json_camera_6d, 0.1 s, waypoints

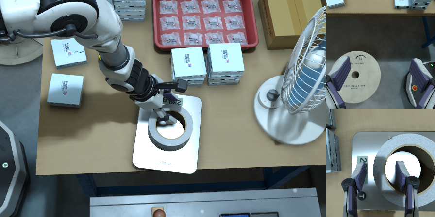R 21 0 1106, 49 36 79, -7 92 -38, 52. L -665 -588 1103, 69 27 67, 0 93 -38, 96. Camera 1830, 7 -38 -92
{"right": {"position": [0.021, 0.000, 1.106], "rotation": [0.870, -0.132, -0.475, -0.067, 0.923, -0.380], "gripper": 0.052}, "left": {"position": [-0.665, -0.588, 1.103], "rotation": [0.727, -0.260, -0.635, 0.001, 0.926, -0.378], "gripper": 0.096}}

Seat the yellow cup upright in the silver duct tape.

{"right": {"position": [0.021, 0.000, 1.106], "rotation": [0.871, -0.134, -0.472, -0.068, 0.920, -0.385], "gripper": 0.052}, "left": {"position": [-0.666, -0.588, 1.102], "rotation": [0.726, -0.260, -0.636, 0.001, 0.926, -0.377], "gripper": 0.096}}
